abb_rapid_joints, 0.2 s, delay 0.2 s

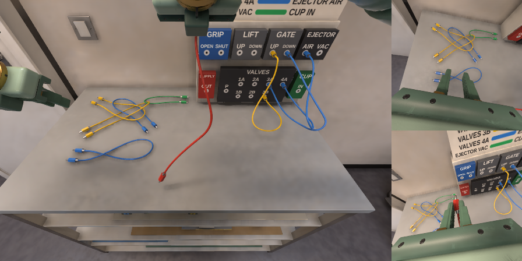R joints 125 13 -78 104 104 -125 128, 546 2 1199, 82 0 -57, 0 -100 0, 12. L joints 139 77 -111 127 106 -86 71, 502 333 1053, 58 -6 -82, -10 -100 0, 28. Torso joints 250. Base. Head 0 46. Camera 184 3 1285, 69 0 -72, 0 -100 0
T_ROB_R: MoveAbsJ [124.6,13.0,-78.2,103.6,103.7,-124.7,128.4], vmax, fine, tool0;
T_ROB_R: g_MoveTo 11.9;
T_ROB_L: MoveAbsJ [139.2,77.0,-111.1,126.8,105.9,-85.8,70.9], vmax, fine, tool0;
T_ROB_L: g_MoveTo 27.8;
Set_torso [249.7];
Set_base [0.0,0.0,0.0];
Set_head [0.0,46.0];

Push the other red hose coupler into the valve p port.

T_ROB_R: MoveAbsJ [124.6,12.9,-78.1,103.5,103.7,-124.7,128.3], vmax, fine, tool0;
T_ROB_R: g_MoveTo 0.0;
T_ROB_L: MoveAbsJ [139.2,77.2,-111.1,126.9,105.8,-85.8,70.9], vmax, fine, tool0;
Set_base [-1.0,14.4,0.0];
Set_head [0.0,45.9];
